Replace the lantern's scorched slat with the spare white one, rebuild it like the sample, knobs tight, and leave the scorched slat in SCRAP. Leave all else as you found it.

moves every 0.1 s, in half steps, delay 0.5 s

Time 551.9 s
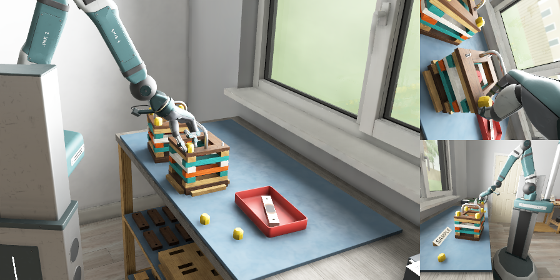C523 R488636563530592475570496571014t515526625i515566626m507544574e411512537

R500500496513516499500t501496500i499504500
R503498505457450501500t501495500i499506500
R501496511431416495500t501495499i500506499
R498498513430408484500t501508499i501492499
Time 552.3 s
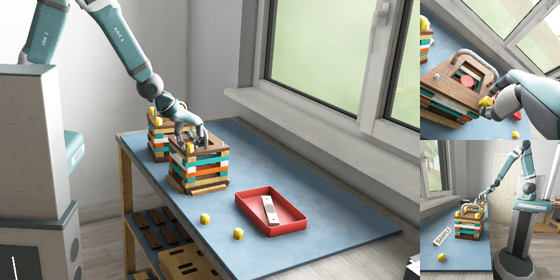C523 R489636562503600509598496517012t513527625i515564626m507544573e412512536

R493502513434408470500t501508499i500492499
R491504509445422466500t501512500i500494500
R499500503489484492500t500504499i500496499
R505498497536552524500t501512497i502487496m500500498
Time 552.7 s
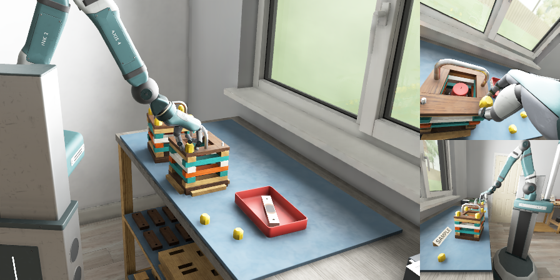C523 R489636562504598519600495503017t514523625i515567626m507544574e412512535

R508498493561586533500t502518494i503480493m500500497
R505498488568594524500t503515496i503485495m500500498
R499500487572592511500t502505499i500496499m500500501
R498500488566578500500t502498501i500503501m500500502
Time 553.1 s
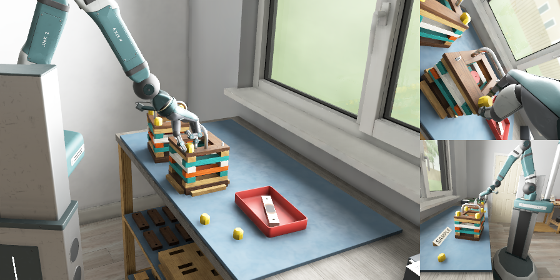C523 R489636562524595478576495565013t515526625i515565626m507544574e411512537

R500498496515518499500t501496500i499505500
R503498505457450501500t502494500i500506500
R502498512431416495500t501495500
R498498513431408486500t501507500i500494500m499499501
